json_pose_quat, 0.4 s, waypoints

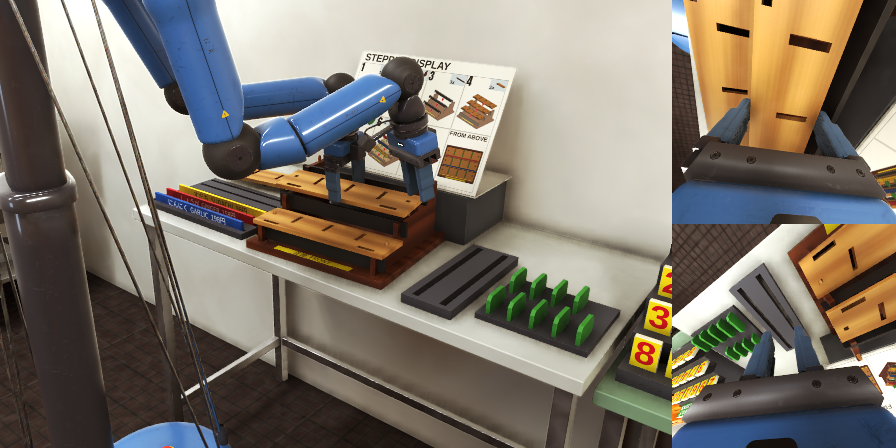R 514 -283 212, 24 0 -97, 2 100 0, 30. L 512 -29 142, 11 5 -99, 91 40 12, 87. Base. Camera -240 -1192 636, 49 78 -39, 85 -53 0
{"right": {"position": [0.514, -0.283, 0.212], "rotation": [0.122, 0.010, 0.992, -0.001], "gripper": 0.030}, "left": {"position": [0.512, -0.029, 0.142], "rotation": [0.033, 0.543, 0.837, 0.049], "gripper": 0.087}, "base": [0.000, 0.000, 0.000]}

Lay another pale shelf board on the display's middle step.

{"right": {"position": [0.514, -0.282, 0.213]}, "left": {"position": [0.513, -0.030, 0.133], "gripper": 0.078}}
